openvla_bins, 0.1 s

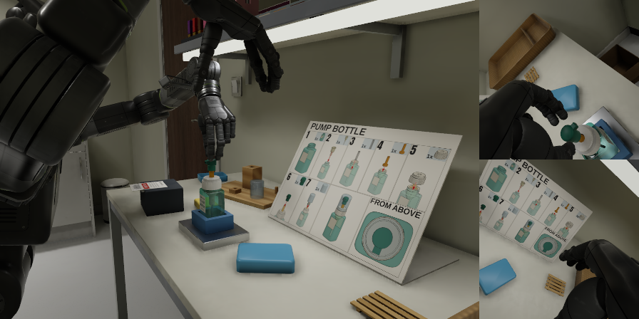R -10 -119 554, 0 98 19, 92 -8 39, 96, tips 15 -12 123, 21 106 124, 4 106 125, -13 107 122, -28 104 102. L -68 -14 836, 1 98 19, -36 -17 92, 30, tips 15 -24 124, 23 -70 125, 6 -69 125, -10 -40 66, -21 -39 60. Base. Camera 347, -1 -98 -19

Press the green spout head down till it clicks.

128 128 128 128 128 128 255 128 128 128 128 128 128 128 128 128 128 128 128 128 128 128 128 128 128 128 128 128 83 128 128 128 128 128 128 128 128 128 128 128 128 128 128 128 128 128 128
